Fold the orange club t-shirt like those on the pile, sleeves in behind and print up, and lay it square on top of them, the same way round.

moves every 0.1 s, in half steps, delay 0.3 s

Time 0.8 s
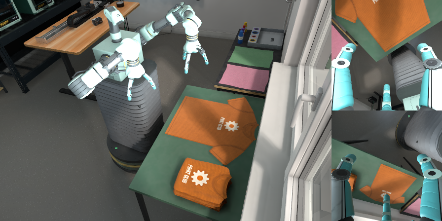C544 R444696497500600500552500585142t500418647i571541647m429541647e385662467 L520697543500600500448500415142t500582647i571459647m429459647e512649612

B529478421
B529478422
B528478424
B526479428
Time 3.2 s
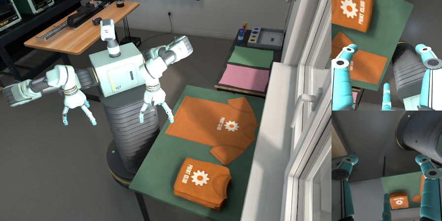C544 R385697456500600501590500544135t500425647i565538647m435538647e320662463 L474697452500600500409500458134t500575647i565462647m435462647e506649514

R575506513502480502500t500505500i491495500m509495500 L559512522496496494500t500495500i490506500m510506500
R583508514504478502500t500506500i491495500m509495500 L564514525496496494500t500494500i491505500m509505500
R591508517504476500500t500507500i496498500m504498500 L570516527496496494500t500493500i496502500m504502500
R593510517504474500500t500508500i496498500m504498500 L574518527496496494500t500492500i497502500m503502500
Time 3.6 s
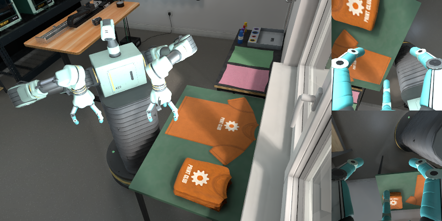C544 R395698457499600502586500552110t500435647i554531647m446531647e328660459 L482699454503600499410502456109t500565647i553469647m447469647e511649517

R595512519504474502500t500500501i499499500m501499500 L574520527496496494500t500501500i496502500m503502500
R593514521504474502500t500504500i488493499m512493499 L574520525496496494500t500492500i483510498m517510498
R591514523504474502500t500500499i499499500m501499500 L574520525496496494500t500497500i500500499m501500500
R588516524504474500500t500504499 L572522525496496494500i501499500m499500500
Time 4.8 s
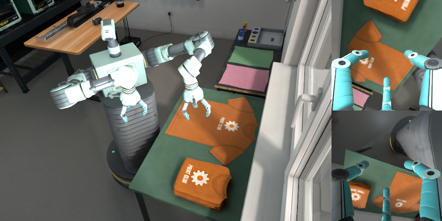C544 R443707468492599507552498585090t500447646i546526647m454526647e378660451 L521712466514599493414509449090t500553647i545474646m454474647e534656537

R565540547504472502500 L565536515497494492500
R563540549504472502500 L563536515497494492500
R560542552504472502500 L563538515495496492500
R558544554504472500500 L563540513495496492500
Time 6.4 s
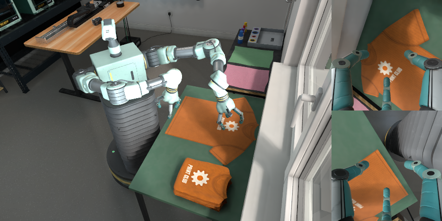C544 R484737502481598508492490599090t500447646i546526647m454526647e429676471 L565740473530594487422516440090t500553647i546473646m454474647e548675551

hold
hold
hold
hold
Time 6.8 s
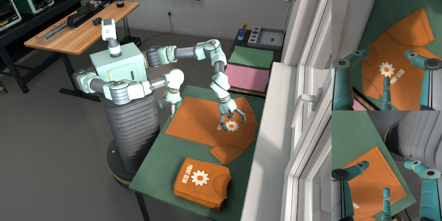C544 R486739504481598508489490599090t500447646i546526647m454526647e432678473 L567741473531594486423517439090t500553647i546473646m454474647e549677552

R496496500 L496494502
R494494502 L494492502
hold
hold
L496496502
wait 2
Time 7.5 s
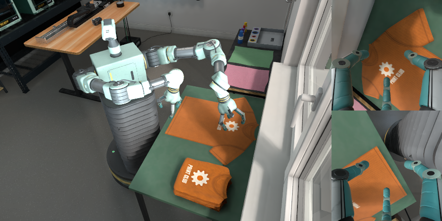C544 R485739504481598508489490599090t500447646i546526647m454526647e431677473 L567741473531594486423517439090t500553647i546473646m454474647e549676552

R496504502t500507500i494497500m506497500 L500504500t500493500i494504501m506503500
R494510506t500512500i490494500m510494500 L504510500t500488500i489507501m510506500
R493520508t500512500i490494500m510494500 L508522497t500488500m510506500
R491526511t500503500i496498500m504498500 L512530495t500497500i496502500m504502500
R491534513500498500500t500512498i484491496m516491496 L515540491t500487497i484509496m516509496
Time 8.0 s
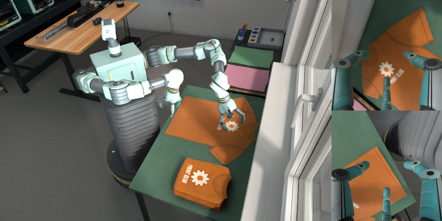C544 R485740504481598508489490599079t500453647i541524647m459524647e431678473 L567742473531594486423517439078t500546647i541477647m459476647e549677552

R489538513t500502499i497498499m503498499 L517542491t500497499i497502499m503502499
R491542513t500513497i485492496m515492496 L519544489t500488497i486508496m513508496
R491542513t500498501i504502501m496502501 L521542489t500503501i504497501m496498501
R491542513i504503502m496503502 L523540490m496498502
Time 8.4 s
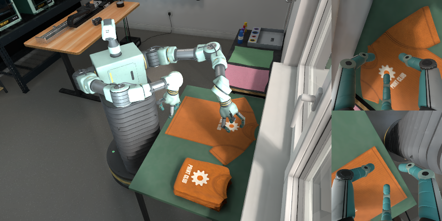C544 R484745506481598508489489599055t500463646i530517645m470517645e431681472 L570748472531594486423517439054t500536646i530483645m470482645e549680550

R493540512e504540498 L527538490500500498500
R493540510 L529536488
R495542508 L531534488
R496542506 L533530486
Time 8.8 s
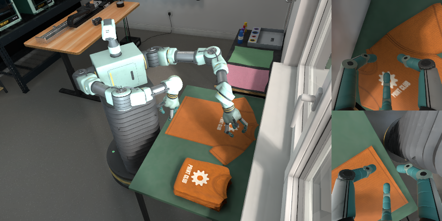C544 R483753508481598508489490599056t500463646i531518646m469518646e432686471 L574756470531594486423517439056t500536646i530482646m469482646e549685547

R498542506 L535528486
R498538504 L535524486
R498536502 L531520488
R498528502 L525516492
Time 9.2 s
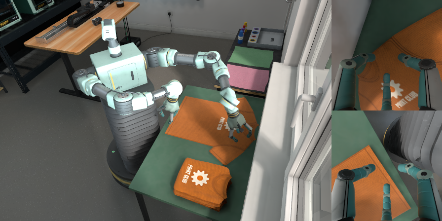C544 R483761509481598508489490599059t500462646i532519647m468519647e433693471 L580763467532594487423517439059t500537646i532481646m468481647e548690543

R498520502 L518510495
hold
R498502502
hold
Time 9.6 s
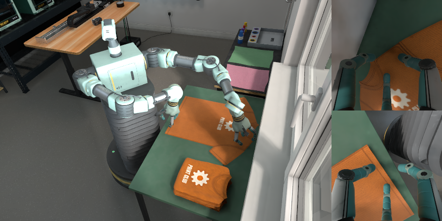C544 R483767509481598508489489599059t500462646i532519647m468519647e433698472 L586767465531594487423517439059t500537646i532481646m468481647e546695538

hold
L498496502
hold
R496500502 L498498500
R496502502 L500502500
R496506502 L502504498
R498506500 L504506498
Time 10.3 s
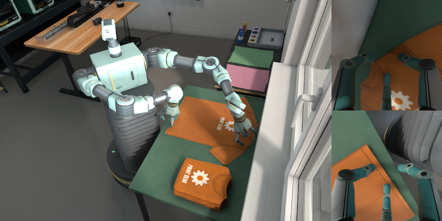C544 R483768509481598508489490599059t500462646i532519647m468519647e433699472 L587768465532594487423517439059t500537646i532481646m468481647e546695538

R498508500 L504506498
R498506502 L504506500
R496506502 L504504500
R496504502 L502502498
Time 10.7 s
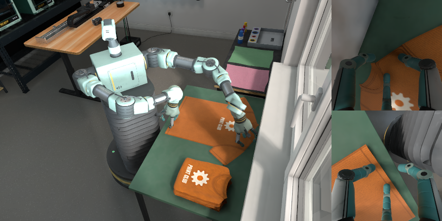C544 R483769509481598508489490599059t500462646i532519647m468519647e433699472 L588769464532594487423517439059t500537646i532481646m468481647e545696537

hold
hold
hold
R498500502 L498500504
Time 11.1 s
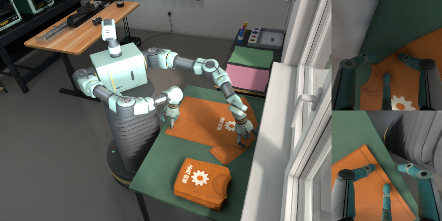C544 R483771510481598508489490599059t500462646i532519647m468519647e433700472 L589770464532594487423517439059t500537646i532481646m468482647e545697536

R498502502m499500500 Lm500499500
L498502502
R498502500m499500500 L496502502m499499500
hold
R498502500
Rm498500500 Lt500502501
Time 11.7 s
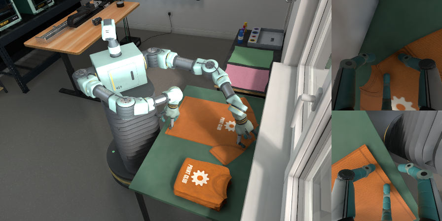C544 R483771510481598508489489599059t500462646i532519647m468519646e433701472 L589771464532594487423517439059t500537646i532481646m468481646e544698535

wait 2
Lm498501501
Rt500499501m498500501
Rt500502500i497498499m501499500 Lt500498500i498502500m502502500
R498502500t500507499i491494498m508495499 Lt500493498i493505498m507505498
R498504500t500514496i482489494m516490495 L496504504t500487497i485509496m515510495
R500502500t500520493i476486489m524486490 Lt500482494i478513491m522513491
Rt500517494i480489491m521488491 L496500504t500483494i479512491m521512491
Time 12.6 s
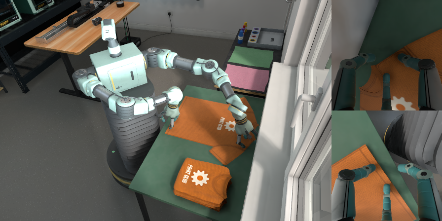C544 R483771509481598508489490599057t500463646i531518646m468519646e433701472 L589771464532594486423517439057t500536646i531482646m469481646e544698535

R500498502t500508499i492496498m509495498 L494496504t500490498i490506497m511506497
R500498500t500500501i500500502m500500502 Lt500498501i498501501m502501501
Rt500493504i509505506m491505506 L494494504t500506504i508495506m492495506
Rt500490505i514508507m487507507 Lt500511505i513492507m486492507
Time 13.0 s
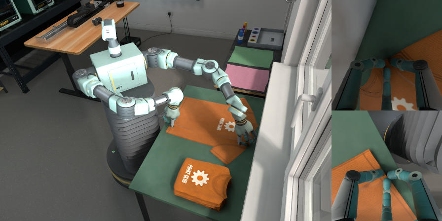C544 R483772509481598508489490599007t500484640i507504637m492505637e433701472 L589772464532594487423517439009t500516640i509495638m491495638e544698536

R500498500t500490504i515508506m487508506 L494498502t500511504i514492506m486492506
Rt500481505i502501502m498501502 L494498502t500504502i508495504m492496504
R500500500t500472503i482490493m517490493 Lt500503502
R500502498t500478503i482490493m516491494 L494500504t500499501i498501500m501501500
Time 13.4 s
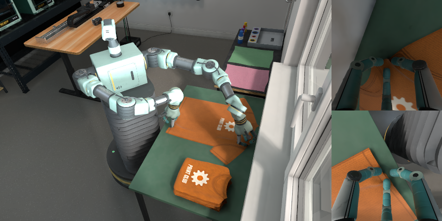C544 R484772509481598508489489599025t500478644i517510644m483510644e434701472 L589772464532594487423517439026t500522645i517490644m483490644e545698536

Rt500505499i505503502m495503502 Lt500493498i491506496m508505497
R500506496t500518497i504502502m497502502 L494502504t500487495i482510492m516509493
R500506498t500527492i492495494m509495494 Lt500483492i479512488m520512488
Rt500529487i475486481m525485481 Lt500489495i486508492m514508492
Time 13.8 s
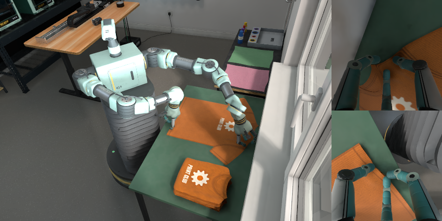C544 R484771509481598507489490599022t500461647i508505641m492505642e434700473 L588771464532594486423517439028t500522646i520489646m481489645e545698536

Rt500520490i478487484m522487484 Lt500497500i497502500m503502500
Rt500508498i488494494m512494494 Lt500501502i503498503m498499503
Rt500503500i493498498m507497498 L496496502t500503503i504497504m496498504
R498498500t500501501i496500500m504499500 Li504497504
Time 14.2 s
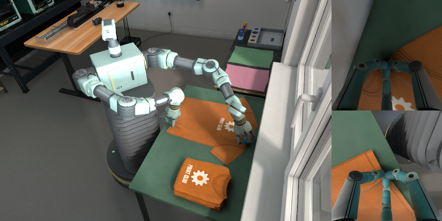C544 R485772509481598508489490599000t500487640i505501638m495502639e434701473 L588772464532594487423517439000t500510641i506497639m494496640e545698537

Rt500500501i498500501m502500501 Lt500502502m497498502
Rt500499502i499501502m501501502 L496496502t500502502i503498502m497498502
Ri500502502m500501502 Lm497498502
Rt500498502i500502502m499501502 Li502498502
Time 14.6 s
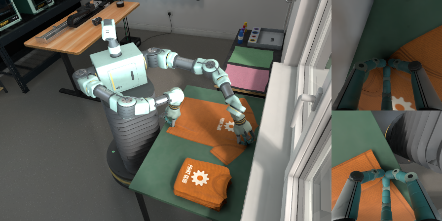C544 R485772509481598508489490599002t500486643i506502641m494502642e434701473 L588772464532594487423517439007t500513644i510495643m491495643e545698537

Ri500502501m499501501 Lt500502501i502499501m498499501
Ri501501501m499501501
Rt500498501i501501501
Rm498501501 Li501499501m498499501
Rt500497501i501501501
R498498500t500495502i503502501m496503502 L498496502t500504501i502498501m497498501
R498494500t500488502i512507502m487508502 L498492502t500513502i510495501m489494502
R498492502t500479502i522513501m477513502 L498490502t500522502i518490501m481489502
R496492502t500479501i522513500m476514501 L498490500t500523501i518490500m481489501
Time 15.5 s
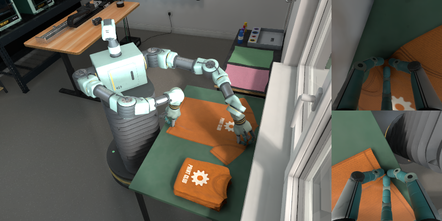C544 R485772509481598508489490599007t500484645i509505646m492504645e434701473 L588772464532594486423517439014t500514645i514492646m487493645e545698537

R496492502t500483500m479512500 L500492500t500520500m483490500
Rt500487500m484510500 L500492500t500515499m487492499
R498494500t500491500m488507499 L498492500t500511500m490494500
R498494502t500499500m492505499 L498492500m492496500
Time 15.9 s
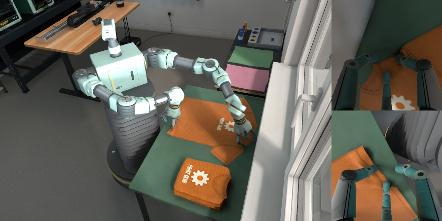C544 R485771509481598508488490599051t500465646i529517647m473516646e434701473 L588771464532594487423517439052t500534646i530483647m471484646e545697537

R496492502t500504500i497498500m503498500 L498490500i498501499m497499500
R496492502t500508499i492495498m511493499 L498490502t500495500i494503499m507504500
R496492502t500508499i491495498m513492499 L498490502t500491499i491505498m512507499
R498492502t500506499i493496498m510494499 L498490502t500491499
